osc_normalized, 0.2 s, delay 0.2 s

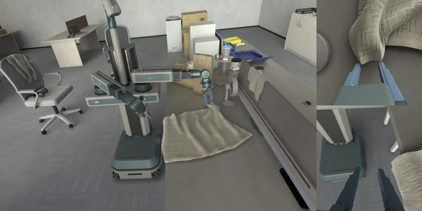R 337 219 67, -56 12 -82, 20 98 0, 37. L 140 691 28, 17 12 -98, 42 -91 -4, 38. Camera 1442 432 848, -84 -9 -53, -5 99 -10

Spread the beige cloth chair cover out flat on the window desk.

[0.000, 0.000, 0.000, 0.000, 0.000, 0.000, 0.07, 0.000, 0.000, 0.000, 0.000, 0.000, 0.000, 0.05]
